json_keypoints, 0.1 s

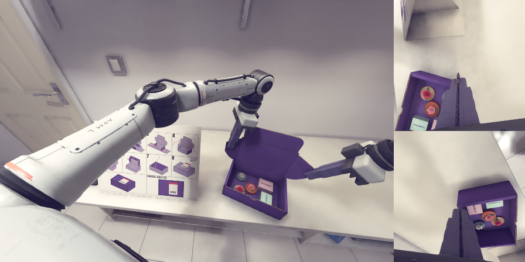R 562 -197 154, 17 40 -90, -91 41 1, 2. L 573 88 169, -7 15 -99, 91 40 -1, 2. Base. Head 26 38. Camera 147 38 556, 71 35 -62, 44 -90 0
{"right": {"points": [541.2, -245.4, 262.4, 571.8, -201.8, 154.4, 552.1, -193.0, 154.5]}, "left": {"points": [581.6, 69.2, 287.3, 582.7, 92.1, 169.0, 562.6, 83.2, 169.2]}, "base": [0.0, 0.0, 0.000], "head": [0.454, 0.665]}

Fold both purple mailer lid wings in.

{"right": {"points": [518.5, -230.9, 262.8, 557.1, -195.7, 154.4, 541.2, -183.3, 154.6]}, "left": {"points": [579.1, 65.8, 287.8, 572.3, 88.1, 169.7, 556.5, 75.8, 169.9]}, "base": [0.1, 0.0, 0.000]}
